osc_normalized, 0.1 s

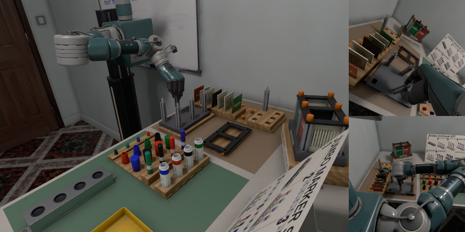R 435 -77 117, 0 -1 -100, 100 -2 0, 4, tips 15 32 124, 16 58 126, 7 45 64, -10 42 57, -21 41 52. Base. Camera 1071 -715 490, -64 62 -46, 72 69 -8

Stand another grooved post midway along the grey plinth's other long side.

[-0.003, 0.004, -0.005, 0.000, 0.000, 0.000, 1.00, 0.000, 0.000, 0.000, 0.000, 0.000, 0.000, 0.000, 0.000, 0.000, 0.000, 0.000, 0.000, 0.000, 0.000, 0.000, 0.000, 0.000, 0.000]
